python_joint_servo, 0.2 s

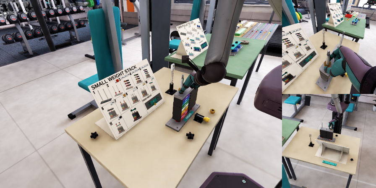R joints -14 50 27 129 70 -65 32, 439 122 218, 49 20 -85, 40 -91 2, 11, tips 15 28 124, 15 65 125, 7 45 63, -10 43 56, -22 41 51. Torso joints 833. Base. Camera 47 680 640, 66 -51 -56, -64 -77 -5
arm.servo_j([-0.236, 0.875, 0.464, 2.256, 1.215, -1.138, 0.558])
arm.gripper.move(0.011)
arm.move_thumb(0.015, 0.028, 0.124)
arm.move_index(0.015, 0.065, 0.125)
arm.move_middle(0.007, 0.045, 0.063)
arm.move_ring(-0.010, 0.043, 0.056)
arm.move_little(-0.022, 0.041, 0.051)
torso.move(0.833)
base.move(0.000, 0.000, 0.000)

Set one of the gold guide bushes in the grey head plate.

arm.servo_j([-0.241, 0.909, 0.451, 2.245, 1.192, -1.144, 0.580])
arm.gripper.move(0.000)
arm.move_thumb(0.017, 0.045, 0.119)
arm.move_index(0.017, 0.049, 0.120)
arm.move_ring(-0.010, 0.042, 0.057)
arm.move_little(-0.021, 0.041, 0.051)
